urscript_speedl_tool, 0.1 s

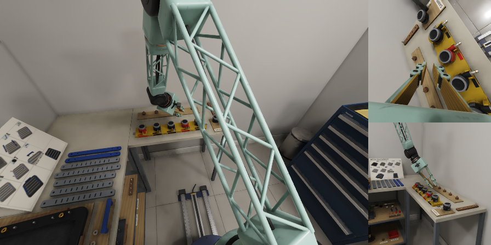R -26 659 825, 35 77 53, -37 63 -68, 23. Base. Camera 780, 0 68 74, 100 0 0

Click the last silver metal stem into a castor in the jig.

speedl(in_tool([0.053, -0.157, 0.129, -0.18, 0.23, -0.58]), a=5)
rq_move(222)
set_base([0.000, 0.000, 0.00])
